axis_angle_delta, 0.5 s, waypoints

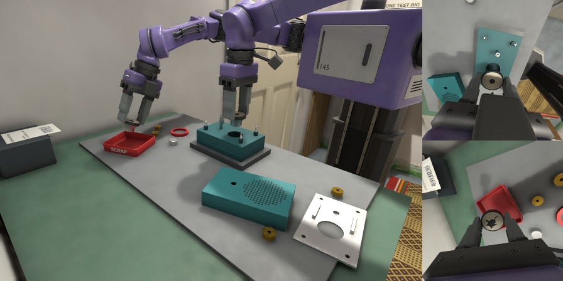R 723 -211 95, 40 2 -92, -88 -27 -39, 49. L 496 -38 128, 0 0 -100, -96 -28 0, 49. Base. Camera 866 448 325, -47 -78 -42, -86 51 2

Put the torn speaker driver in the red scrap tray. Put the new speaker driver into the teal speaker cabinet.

right position: 0.0 0.0 -4.1; gripper: 4.4
left position: 0.0 0.0 0.0; rotation: -0.25 -0.92 -0.31 0.1; gripper: 4.4
base: 0.0 0.0 0.0
